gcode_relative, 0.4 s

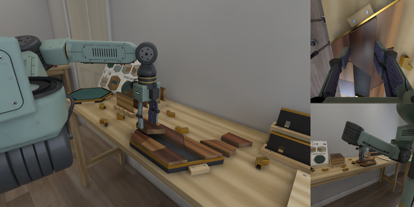R 591 63 78, 0 0 -100, 99 -10 0, 49. Camera 176 -309 377, 72 58 -38, 63 -78 2

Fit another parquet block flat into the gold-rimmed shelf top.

G91 G1 X-0.2 Y0.0 Z-3.1 A-0.5 B0.0 C0.0 S43.7
